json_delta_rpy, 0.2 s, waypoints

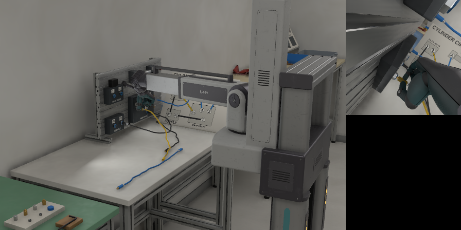R 746 -357 117, 18 0 -98, 3 -100 1, 0, tips 18 38 104, 19 57 103, 7 32 70, -8 29 63, -17 31 56. Base. Camera -565 1846 809, 44 -86 -27, -89 -46 0

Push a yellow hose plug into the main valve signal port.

{"arm": {"position": {"x": 4.6, "y": 1.8, "z": -0.4}, "rotation": {"roll": 0.0, "pitch": 0.1, "yaw": 0.1}, "thumb": {"thumb_x": 3.1, "thumb_y": 20.9, "thumb_z": -20.0}, "index": {"index_x": 4.0, "index_y": -18.0, "index_z": -13.0}, "middle": {"middle_x": 0.0, "middle_y": 0.0, "middle_z": 0.2}, "ring": {"ring_x": -0.1, "ring_y": -0.3, "ring_z": -0.8}, "little": {"little_x": 0.2, "little_y": 0.1, "little_z": 0.3}}, "base": {"forward": 0.1, "left": 0.2, "turn_left": 0.0}}
